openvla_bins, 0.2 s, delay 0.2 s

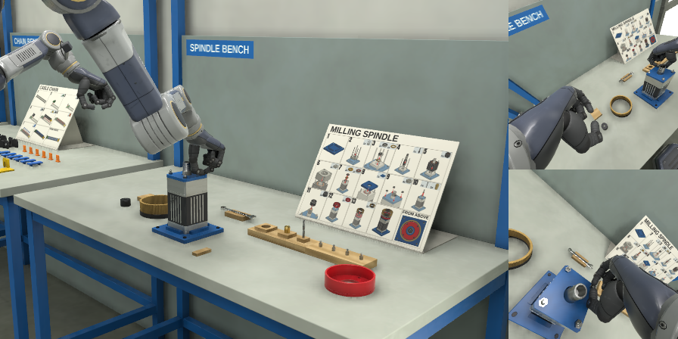R -133 17 1606, -1 98 22, 66 -16 73, 0, tips 16 36 106, 19 56 108, 7 45 64, -11 43 56, -22 42 51. L -462 -174 1781, 17 98 -7, -86 11 -50, 8, tips 18 -30 106, 18 -64 108, 6 -44 74, -10 -40 66, -21 -39 59. Base. Camera 1382, 1 -98 -22

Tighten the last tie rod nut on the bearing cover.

128 128 128 128 142 131 0 128 128 128 128 128 128 128 128 128 128 128 128 128 128 128 128 128 128 128 128 128 23 128 128 128 128 128 128 128 128 128 128 128 128 128 128 128 128 128 128
